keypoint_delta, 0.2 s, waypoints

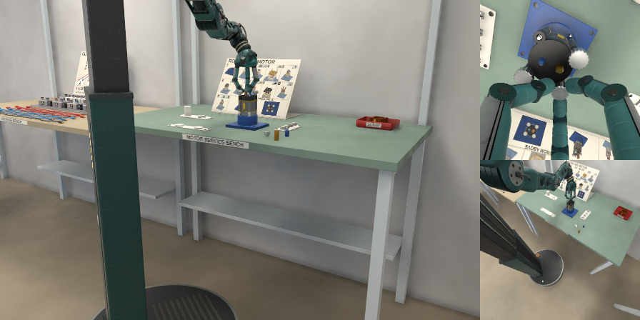R 26 165 1710, 1 100 0, -78 0 62, 16, tips 0 -16 151, 14 8 151, -14 8 151. Base. Camera 1166, 0 26 96, 100 0 0

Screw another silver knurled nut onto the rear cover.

R501499500487501508513500492t500508496i488493493m513492493 B500500500
